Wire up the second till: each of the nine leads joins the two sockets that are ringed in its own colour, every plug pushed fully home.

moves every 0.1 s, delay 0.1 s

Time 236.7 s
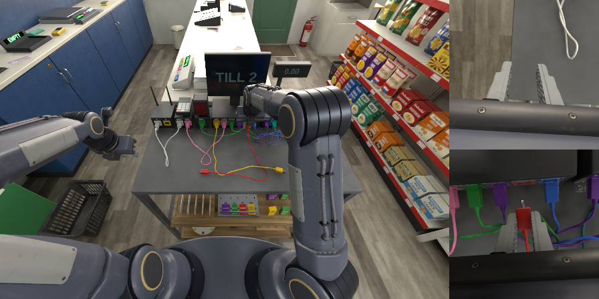C552 R529642396500594534600500500017e540551307 L419626343500594534600500500031e423534253 E500552

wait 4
R500499499
hold
hold
R500505500
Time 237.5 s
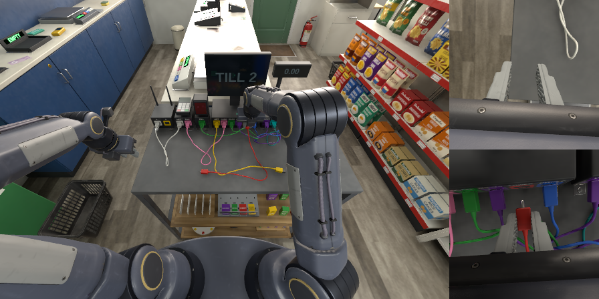C552 R529643397500594534600500500017e540551308 L419626343500594534600500500031e423534253 E500552

R500511502
R500511507
R500507511
R501503513
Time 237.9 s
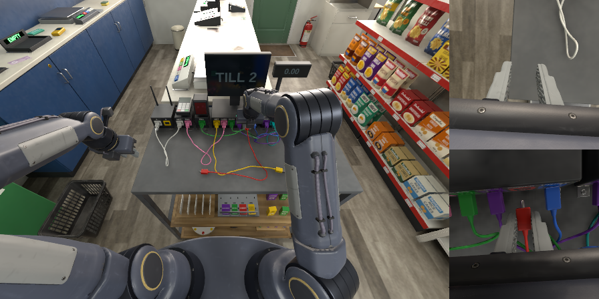C552 R529647398500594534600500500017e539554310 L419626343500594534600500500031e423534254 E500552

R501500515
R499499517502500500500
R500499520505500500500
R500499518
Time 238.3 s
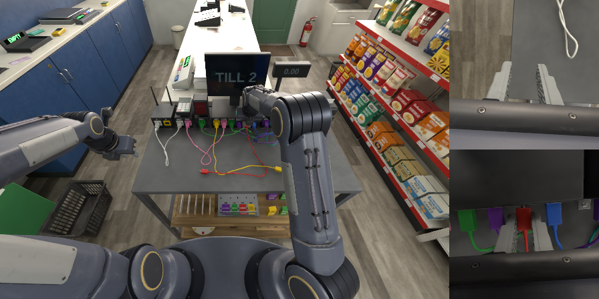C552 R529648403500594533600500500017e539558315 L419626343500594534600500500031e423534254 E500552

R500499515
hold
hold
R500499507503500501500
R500499500501500501510
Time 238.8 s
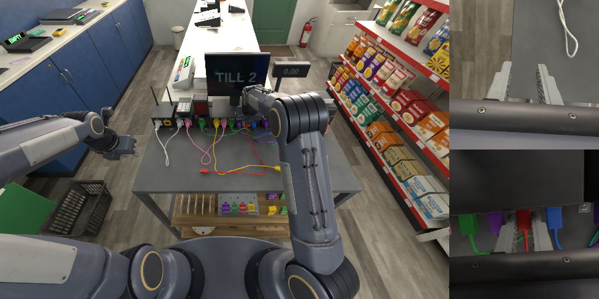C552 R529648405500594534600500500017e539559316 L419626344500594535600500500031e423534255 E500552

R500499499501500500507
R500499499501500500500
hold
R500499499
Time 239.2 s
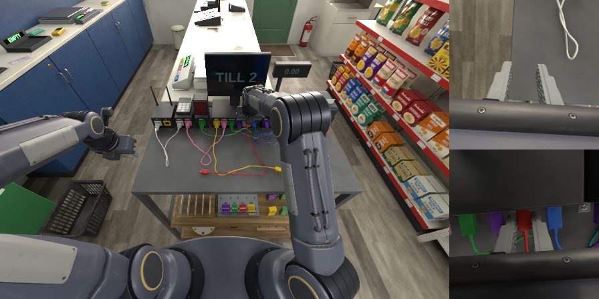C552 R529648403501594533600499500017e539558314 L419626343500594534600500500031e423534254 E500552

hold
R500497498
R501489497
R500481495
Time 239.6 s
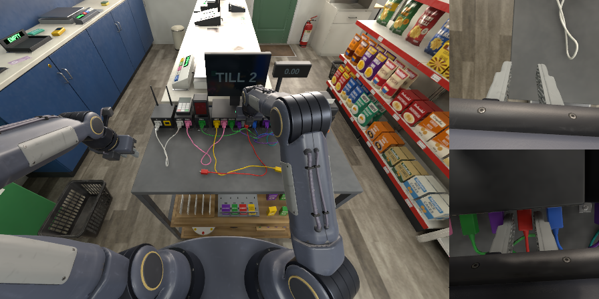C552 R529647403500594534600500500024e539557313 L419626343500594534600500500031e423534253 E500552

R496481495
R490486496
R482495497
R478501498
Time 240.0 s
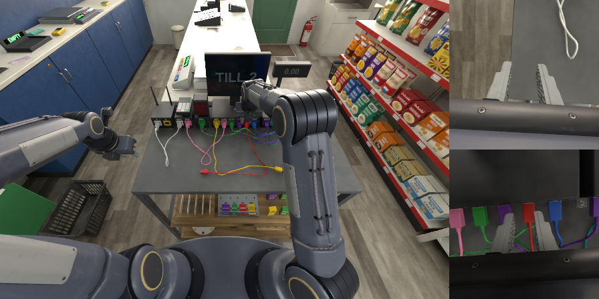C552 R528641402500594534600500500024e538554311 L419626343500594534600500500031e423534254 E500552

R484508500
R494513502
R499515502
R501512502
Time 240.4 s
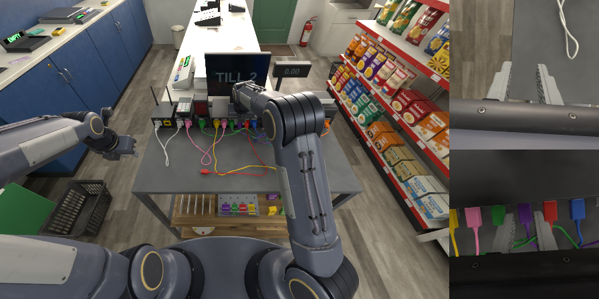C552 R520644402500594534600500500024e534557312 L419626343500594534600500500031e423534254 E500552

R501508501
hold
hold
R501499498500500500476
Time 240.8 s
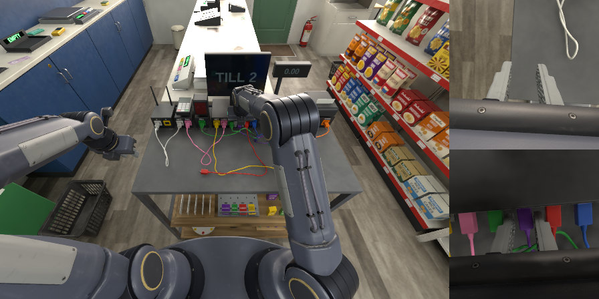C552 R520647403500594534600500500024e534559313 L419626343500594534600500500031e423534253 E500552

hold
hold
hold
hold
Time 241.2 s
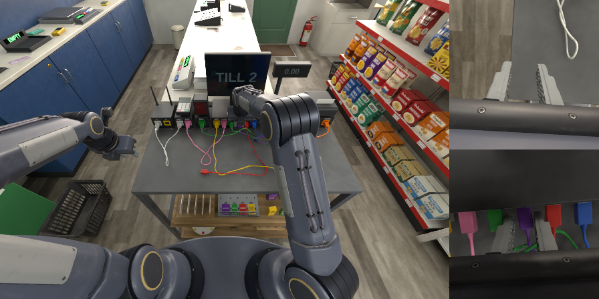C552 R520647403500594534600500500021e534559313 L419626343500594534600500500031e423534253 E500552

R500499500
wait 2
R500499504502500501500
R500499508
R500499513503500500500
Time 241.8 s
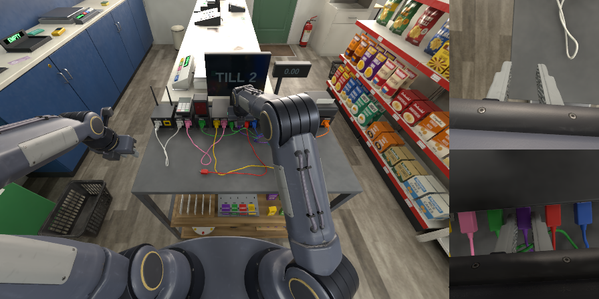C552 R520647403500594534600500500017e534559314 L419626343500594534600500500031e423534254 E500552

R500499516505500500500
R500499516
hold
hold
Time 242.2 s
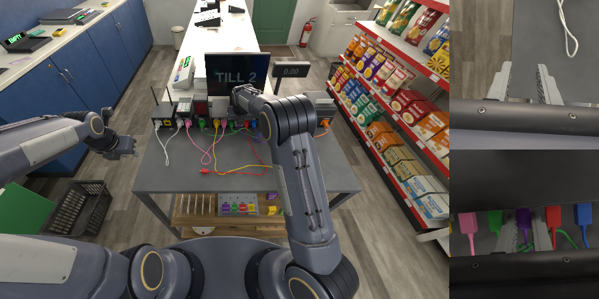C552 R520647405501595533600499500017e534560316 L419626344500594535600500500031e423534255 E500552

R501499508504500501500
R500499500502500501510
R500499499502500500507
hold
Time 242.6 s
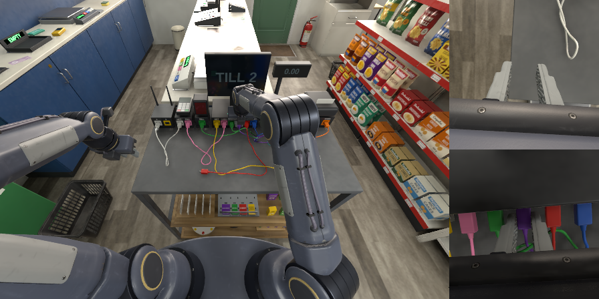C552 R520647403500595532600500500017e534559314 L419626343500594534600500500031e423534254 E500552

hold
hold
hold
R501497498
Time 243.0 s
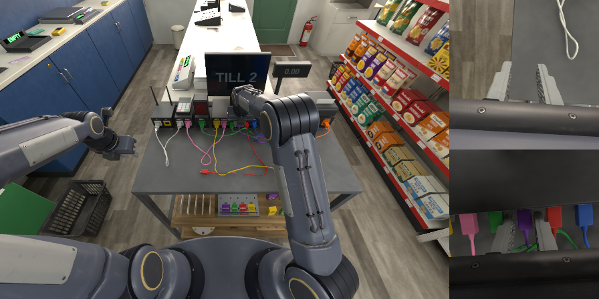C552 R520647403500594534600500500024e534559313 L419626343500594534600500500031e423534254 E500552

R501489497
R502481495
R509481495
R517487496
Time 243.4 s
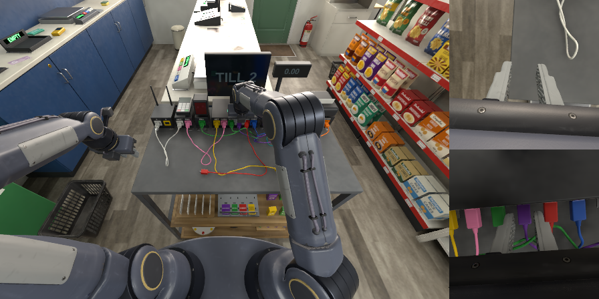C552 R521642402500594534600500500024e534556312 L419626343500594534600500500031e423534253 E500552

R528492497
R534496498
R533501499
R527505500
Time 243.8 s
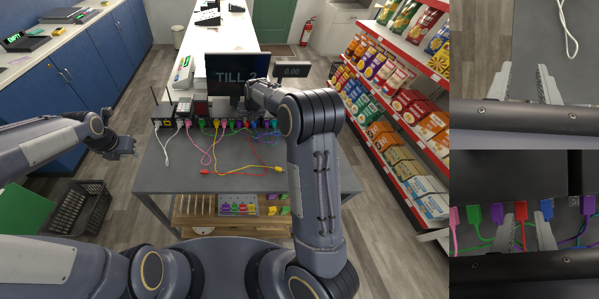C552 R532639401500594534600500500024e541553310 L419626343500594534600500500031e423534254 E500552

R515509501
R507513502
R502515502
R501513502
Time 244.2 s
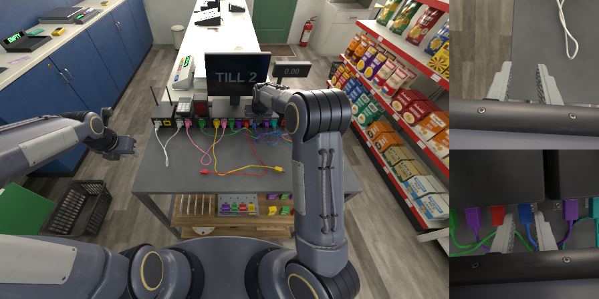C552 R538644402500594534600500500024e545554312 L419626343500594534600500500031e423534254 E500552

R500507501
hold
hold
R501499499500500500476
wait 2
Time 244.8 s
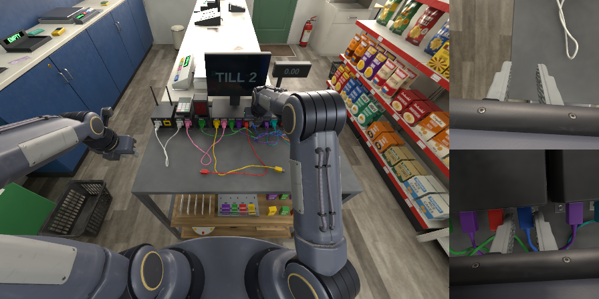C552 R538647403500594534600500500024e544556313 L419626343500594534600500500031e423534253 E500552

hold
hold
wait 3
R500499503501500501500
R500499508502500501500
